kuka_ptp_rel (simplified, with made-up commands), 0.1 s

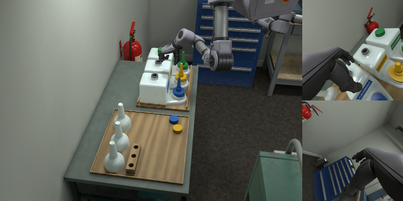R joints -47 32 135 137 30 -135, 309 -300 329, 56 -32 -77, 83 26 49, 96, tips 15 -12 123, 26 105 124, 5 106 125, -16 106 122, -40 102 103. L joints -39 11 125 -20 -60 53, 256 366 272, 1 0 -100, -79 -61 0, 66, tips 15 -6 124, 24 -88 126, 5 -87 125, -11 -40 66, -27 -38 59. Torso joints 790. Base. Camera -1146 997 1234, 73 -27 -63, -36 -93 -1

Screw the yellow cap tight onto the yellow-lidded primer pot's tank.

R: PTP_REL {A1 -0.04, A2 -0.10, A3 0.00, A4 -0.02, A5 -0.06, A6 -0.04}
L: PTP_REL {A1 -1.67, A2 -0.39, A3 -0.99, A4 -2.37, A5 0.45, A6 5.07}
L: GRIP(66.8)
